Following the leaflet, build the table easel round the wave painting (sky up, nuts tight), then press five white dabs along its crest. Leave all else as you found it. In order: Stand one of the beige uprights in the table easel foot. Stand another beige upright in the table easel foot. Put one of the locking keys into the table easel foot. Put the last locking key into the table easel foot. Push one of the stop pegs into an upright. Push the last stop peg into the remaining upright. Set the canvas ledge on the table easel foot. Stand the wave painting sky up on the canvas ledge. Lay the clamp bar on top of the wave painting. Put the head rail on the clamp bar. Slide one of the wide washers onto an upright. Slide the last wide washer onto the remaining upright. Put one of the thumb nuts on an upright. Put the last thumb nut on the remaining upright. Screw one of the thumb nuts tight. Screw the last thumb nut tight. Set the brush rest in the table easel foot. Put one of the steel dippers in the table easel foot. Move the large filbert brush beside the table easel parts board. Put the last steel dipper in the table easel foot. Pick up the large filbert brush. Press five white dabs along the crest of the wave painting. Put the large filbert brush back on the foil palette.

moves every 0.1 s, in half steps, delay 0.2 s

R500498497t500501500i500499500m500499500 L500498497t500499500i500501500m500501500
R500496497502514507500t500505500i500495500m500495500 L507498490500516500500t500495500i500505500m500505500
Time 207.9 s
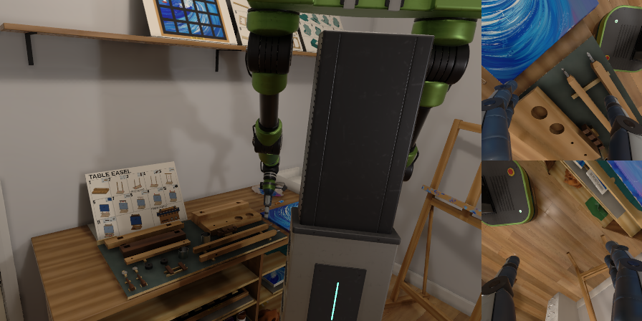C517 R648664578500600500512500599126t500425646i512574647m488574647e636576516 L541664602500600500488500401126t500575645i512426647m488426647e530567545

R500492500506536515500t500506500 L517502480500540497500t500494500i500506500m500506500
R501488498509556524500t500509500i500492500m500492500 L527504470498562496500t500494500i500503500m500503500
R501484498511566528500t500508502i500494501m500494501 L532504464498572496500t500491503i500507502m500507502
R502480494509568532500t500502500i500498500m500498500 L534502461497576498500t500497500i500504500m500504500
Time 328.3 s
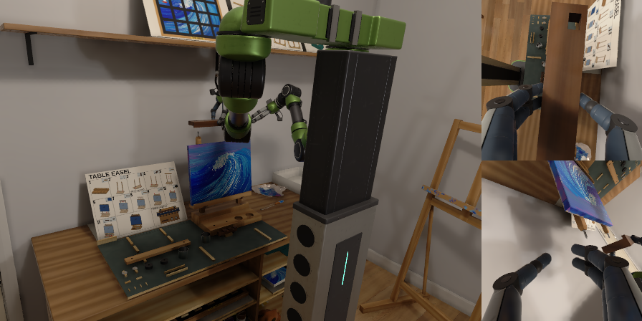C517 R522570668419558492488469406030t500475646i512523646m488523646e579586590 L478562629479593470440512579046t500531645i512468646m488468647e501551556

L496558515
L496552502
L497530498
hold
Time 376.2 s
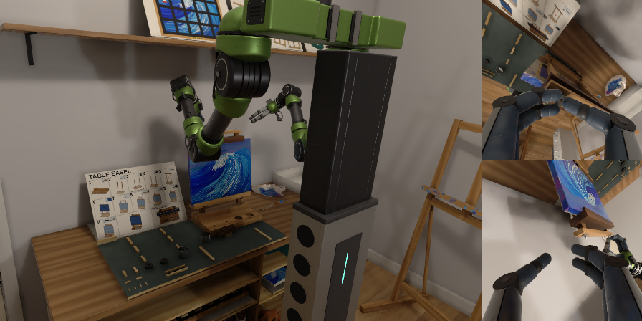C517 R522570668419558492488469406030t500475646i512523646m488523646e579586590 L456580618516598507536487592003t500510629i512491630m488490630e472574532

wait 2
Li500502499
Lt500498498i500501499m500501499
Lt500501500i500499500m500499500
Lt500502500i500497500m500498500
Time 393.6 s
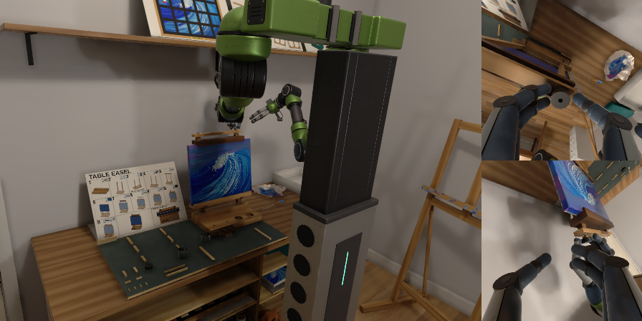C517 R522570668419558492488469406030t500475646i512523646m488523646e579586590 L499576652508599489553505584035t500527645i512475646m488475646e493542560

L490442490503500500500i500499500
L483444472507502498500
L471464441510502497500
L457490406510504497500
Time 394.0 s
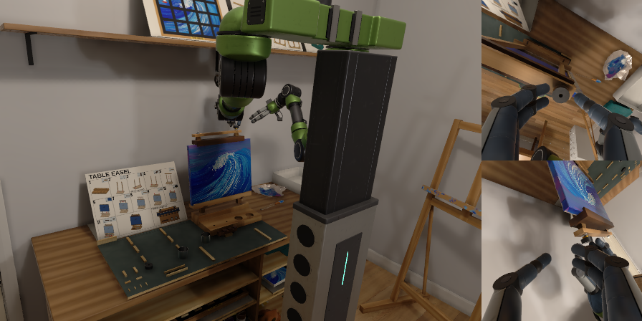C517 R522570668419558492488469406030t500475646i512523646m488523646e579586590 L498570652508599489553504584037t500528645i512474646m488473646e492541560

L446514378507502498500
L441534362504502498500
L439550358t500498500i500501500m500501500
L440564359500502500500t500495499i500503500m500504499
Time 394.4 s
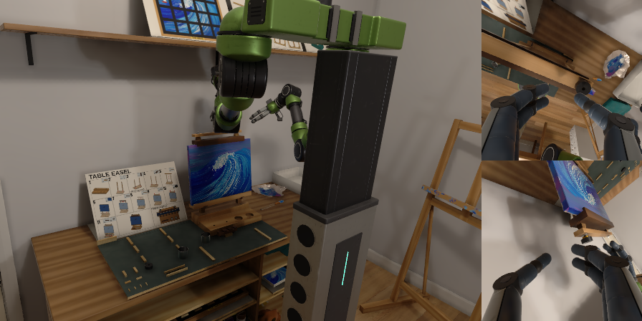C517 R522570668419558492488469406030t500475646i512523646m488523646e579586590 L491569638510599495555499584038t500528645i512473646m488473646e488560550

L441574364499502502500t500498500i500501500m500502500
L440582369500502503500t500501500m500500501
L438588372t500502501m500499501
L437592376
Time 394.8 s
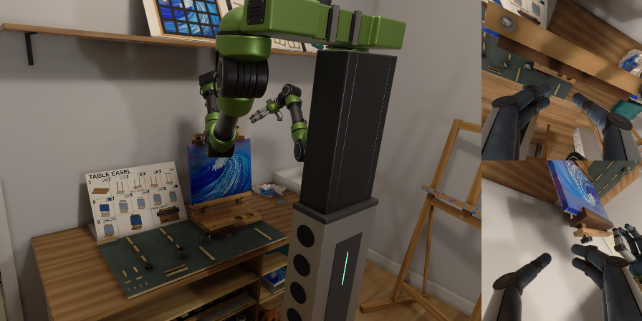C517 R522570668419558492488469406030t500475646i512523646m488523646e579586590 L480581613509600497555497583033t500525645i512475646m488475646e484578533

L435594380
L434596384499500502500
L435598387499498502500
L436600388
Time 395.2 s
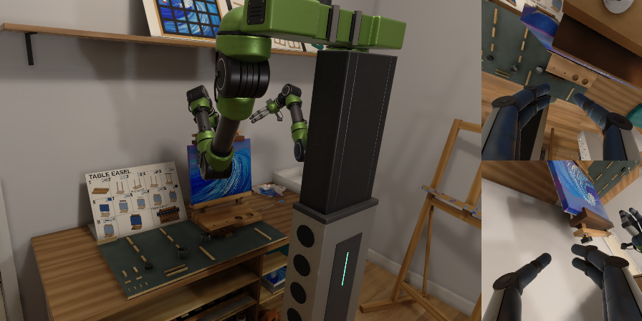C517 R522570668419558492488469406030t500475646i512523646m488523646e579586590 L471594595509600497555497583035t500527646i512475646m488474647e483590514

L436600388499498502500
L435602390499498502500
L435602390500496503500i500500501
L438602389
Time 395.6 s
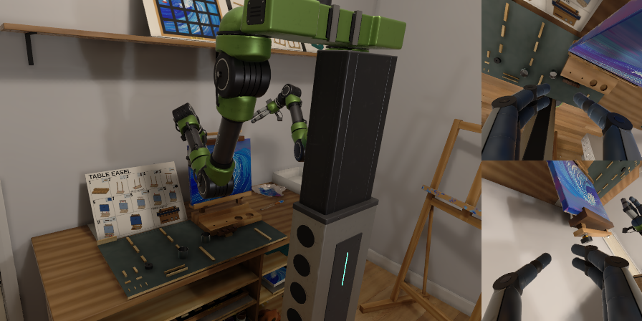C517 R521570668419558492488469406030t500475646i512523646m488523646e579586590 L458613575508600497554498584035t500527646i512475646m488474647e486597496

L438602389499496504500
L441602389499496504500i500501500
L441602389499496504500
L443602388499496504500
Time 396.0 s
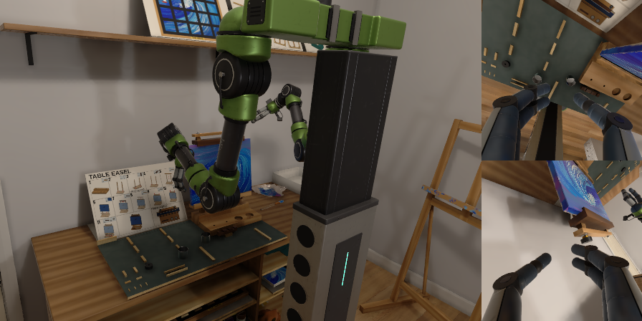C517 R521570668419558492488469406030t500475646i512523646m488523646e579586590 L448631557507600498553498585035t500527646i512474647m488474647e492600483

L443600388499496504500
L445600387501496506500
L446600385501494506500
L446600385501494506500
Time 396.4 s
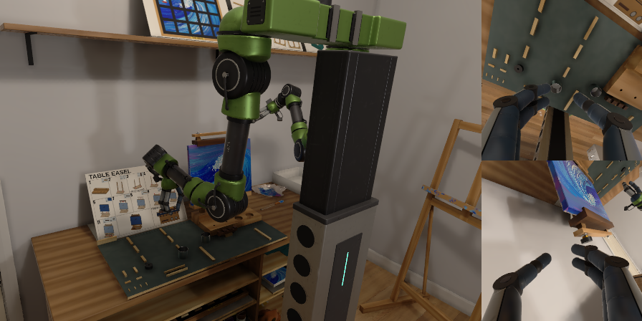C517 R521570668419558492488469406030t500475646i512523646m488523646e579586590 L438648538505600498551499586035t500527646i512475647m488474647e497601476

L447600384501494506500
L447600384501494508500
L457582401
L474550438
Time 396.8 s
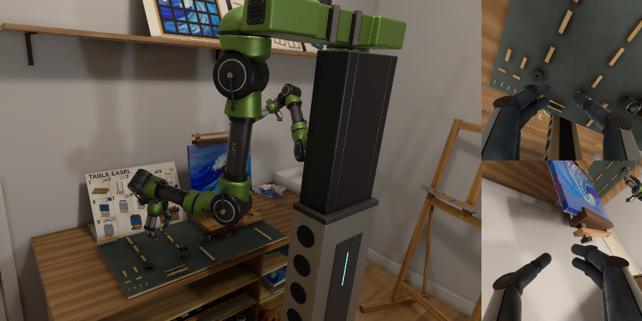C517 R521570668419558492488469406030t500475646i512523646m488523646e579586590 L430662522503600500548499588035t500527646i512475647m488474647e500601473

L489520472
hold
hold
hold
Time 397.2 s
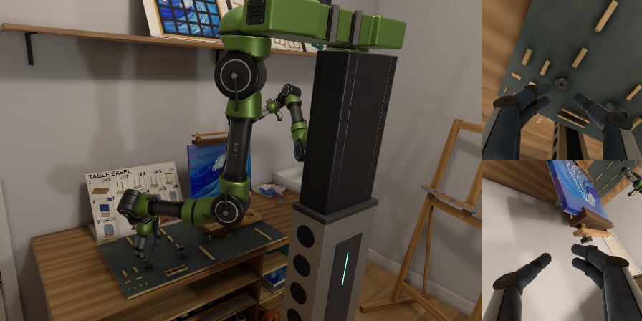C517 R521570668419558492488469406030t500475646i512523646m488523646e579586590 L425671512500600500547500588035t500527646i512475647m488474647e499601473

hold
hold
L502498501
hold
L502500501
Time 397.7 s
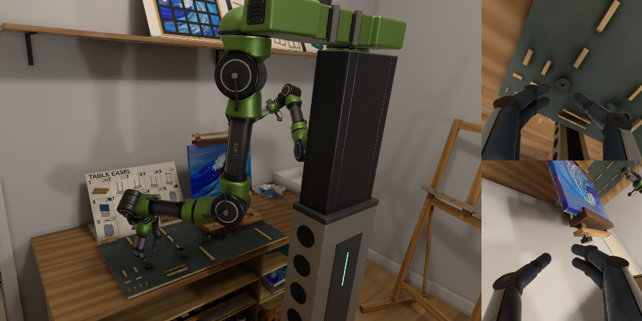C517 R521570668419558492488469406030t500475646i512523646m488523646e579586590 L425671512500600500547500588035t500527646i512475647m488474647e499601473

hold
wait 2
L500532500
L502564501
L502576501
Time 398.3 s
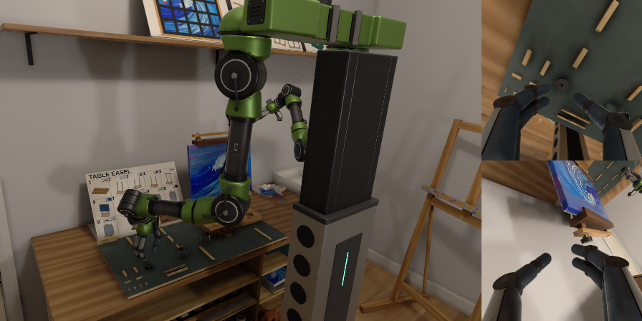C517 R521570668419558492488469406030t500475646i512523646m488523646e579586590 L425672512500600500547500588035t500527646i512475647m488474647e499601473

L500562500
L501536498
hold
hold
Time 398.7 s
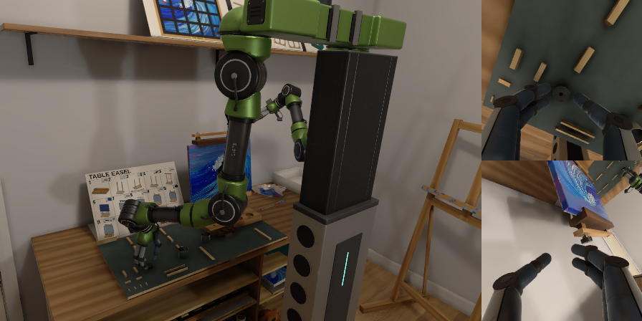C517 R521570668419558492488469406030t500475646i512523646m488523646e579586590 L425683512500600499547500588035t500527646i512475647m488474647e496601474

Lt500495500i500505500m500505500
Li500506500m500506500
Lt500494500m500506500
Lt500497500i500502500m500502500
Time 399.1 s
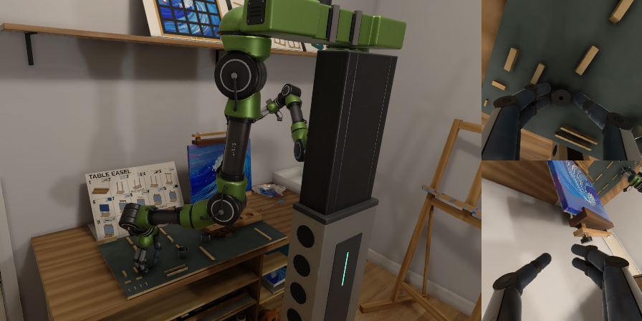C517 R521570668419558492488469406030t500475646i512523646m488523646e579586590 L425684512500600500547500588029t500523646i512478647m488478647e496601474

Lt500492497i500506498m500506498
Lt500485494i500512496m500512496
Lt500479490i500518493m500517493
Lt500481492
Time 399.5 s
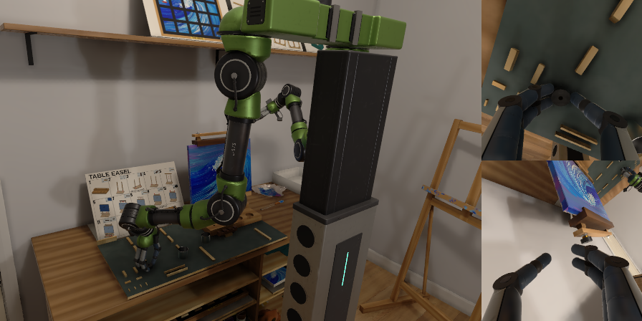C517 R521570668419558492488469406030t500475646i512523646m488523646e579586590 L425684512500600500547500588021t500519645i512481646m488481646e496601474

Lm500516494
Lt500481492i500518493m500517494
hold
hold
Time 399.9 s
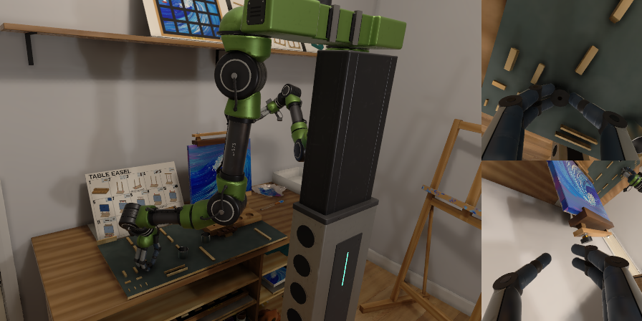C517 R521570668419558492488469406030t500475646i512523646m488523646e579586590 L425684512500600500547500588019t500518644i512482646m488482646e496601474

L501460498
L501422498
L501390498
L501388498
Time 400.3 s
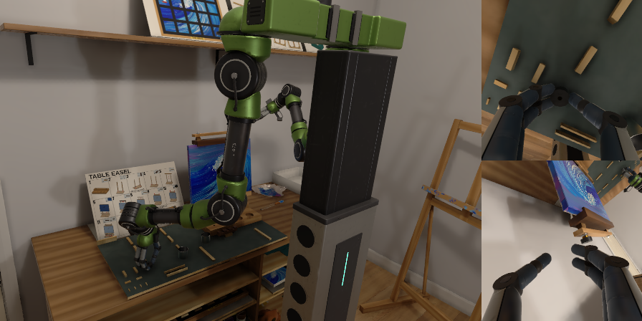C517 R521570668419558492488469406030t500475646i512523646m488523646e579586590 L425676512500600500547500588019t500518644i512482646m488482646e498601474

L501418498
hold
L501486498
Lt500482493
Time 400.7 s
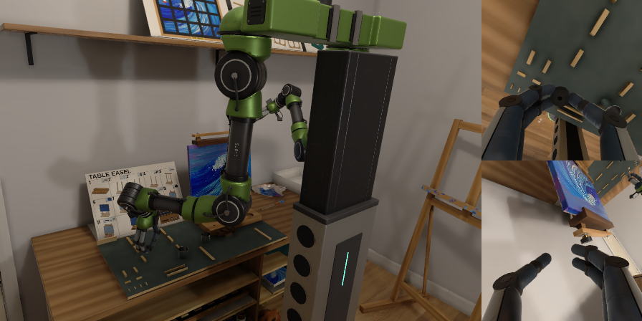C517 R521570668419558492488469406030t500475646i512523646m488523646e579586590 L425664512500600500547500588019t500518644i512482646m488482646e500601473

hold
hold
R502494497 L501494498
R501480498e499480502 L501480498e500482500
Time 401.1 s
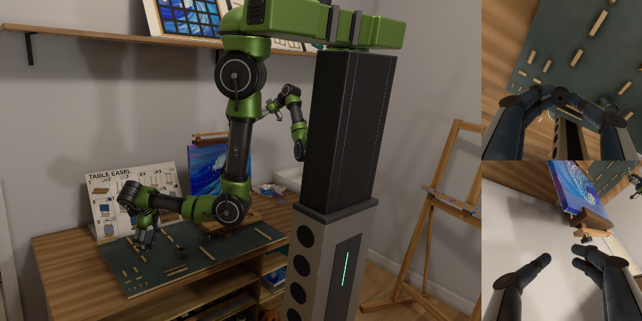C517 R521570668419558492488469406030t500475646i512523646m488523646e579586590 L425664512500600500547500588019t500518644i512482646m488482646e500601473

R501462498e499462502 L501462498e500464500
R501444498e498446503 L501446498t500483493i500516494m500515494e500448500
R501440496e498442503 L501442498e500444500
R501444496e499444502 L502444497e500444500
